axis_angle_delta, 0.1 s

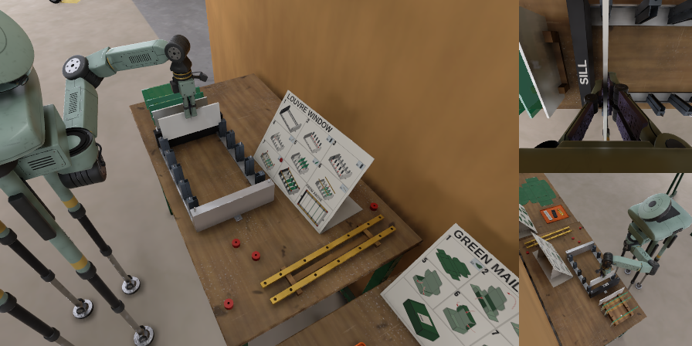R 620 149 170, 0 -1 -100, 0 -100 1, 6. Base. Camera 390 -849 871, 32 61 -72, 88 -47 0

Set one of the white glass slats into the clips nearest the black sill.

position: 0.0 0.0 -2.0; gripper: 0.0
base: 0.0 0.0 0.0
